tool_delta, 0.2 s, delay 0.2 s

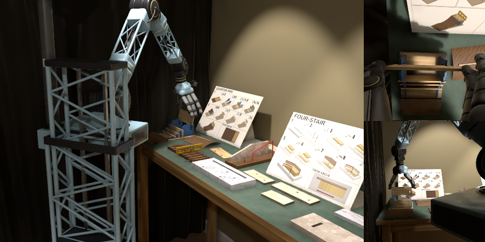R 36 513 2271, 19 98 8, 51 -3 -86, 152, tips 0 -92 176, 30 104 172, 0 89 178, -30 104 172. Camera 1505, 0 25 97, 100 -1 0

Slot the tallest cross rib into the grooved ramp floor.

R486500506500522502491t500504502i500500500m500493502r500500500
